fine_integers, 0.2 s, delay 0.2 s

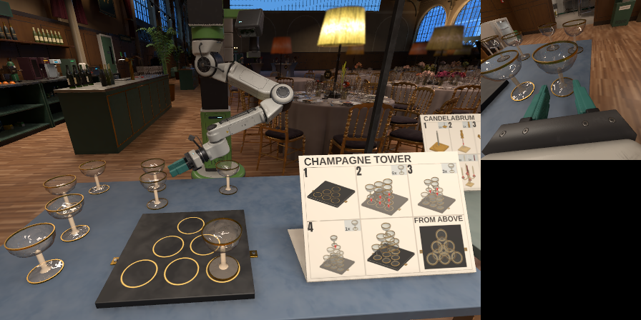R 612 -158 67, 32 -88 -34, -94 -34 0, 46. Base. Camera 1528 78 487, -92 5 -38, 6 100 -1
61243,-15768,6707,17543,-12309,12340,4628,0,0,0

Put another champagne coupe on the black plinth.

62345,-18554,5667,17550,-12301,12342,4628,8,-13,-1
